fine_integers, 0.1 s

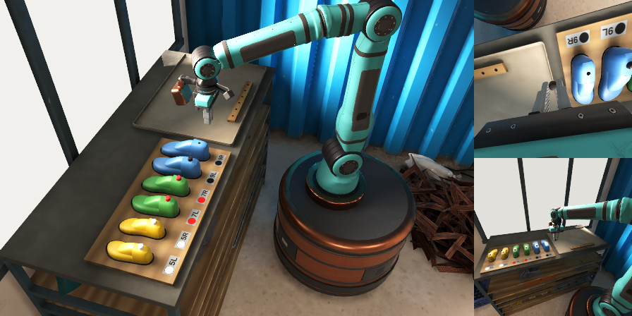R 530 272 122, 0 -1 -100, -6 100 -1, 14. Camera 61 1299 1025, 24 -68 -70, -94 -34 1
53028,27230,12245,1006,-31391,145,1420

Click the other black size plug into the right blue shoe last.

53297,33898,11673,993,-31371,-2,48
